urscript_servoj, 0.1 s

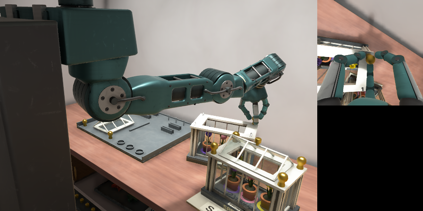R joints 19 80 26 39 -98 78, 721 -142 184, 27 -9 -96, -8 -99 7, 28, tips 0 -22 152, 19 11 153, -20 11 153. Torso joints 588. Base. Camera -274 -434 573, 74 58 -34, 62 -78 2
servoj([0.3230, 1.3879, 0.4535, 0.6836, -1.7150, 1.3648])
rq_move(206)
set_thumb([0.000, -0.022, 0.152])
set_index([0.019, 0.011, 0.153])
set_middle([-0.020, 0.011, 0.153])
set_torso([0.588])
set_base([0.000, 0.000, 0.0000])

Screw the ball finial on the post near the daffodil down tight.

servoj([0.3205, 1.3637, 0.5082, 0.6801, -1.7164, 1.4126])
rq_move(220)
set_thumb([0.000, -0.017, 0.152])
set_index([0.013, 0.008, 0.152])
set_middle([-0.015, 0.008, 0.153])
